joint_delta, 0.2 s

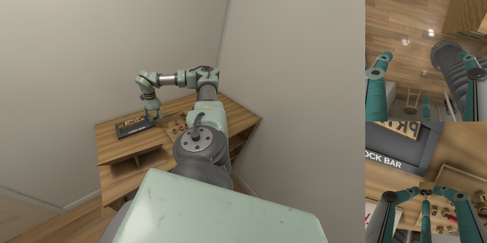R joints 71 88 -76 100 -126 107 -58, 344 -560 928, -7 -2 -100, -81 -59 7, 30, tips 0 -24 147, 21 12 147, -17 10 145. L joints 103 39 -83 115 -117 124 -55, 423 160 1088, 0 0 -100, 0 -100 0, 142, tips 0 82 147, 71 -41 147, -71 -41 147. Torso joints 374. Base. Head -74 43. Camera 48 -82 1414, 20 -70 -68, -96 -27 0

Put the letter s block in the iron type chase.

R549404471383380611099485t500503499i497496499m500500500 B500500500
